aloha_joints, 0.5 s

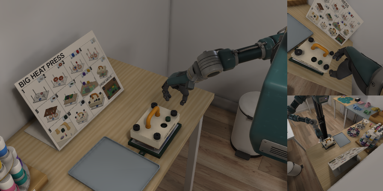R joints -3 64 -27 125 20 -60 57, 420 -260 158, 1 0 -100, 100 -7 1, 41, tips 15 20 124, 24 75 126, 6 77 125, -10 40 66, -22 39 60. Torso joints 844. Base. Camera 72 631 1024, 35 -66 -66, -88 -47 -1
[-0.051, 1.114, -0.474, 2.174, 0.346, -1.039, 1.003, 0.43, 0.015, 0.020, 0.124, 0.024, 0.075, 0.126, 0.006, 0.077, 0.125, -0.010, 0.040, 0.066, -0.022, 0.039, 0.060, 0.844, 0.000, 0.000, 0.000]

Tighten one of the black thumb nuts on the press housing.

[-0.023, 1.177, -0.575, 2.042, 0.495, -0.714, 0.694, 0.36, 0.015, 0.019, 0.124, 0.024, 0.070, 0.126, 0.006, 0.072, 0.126, -0.010, 0.040, 0.065, -0.021, 0.039, 0.060, 0.844, 0.000, 0.000, 0.000]
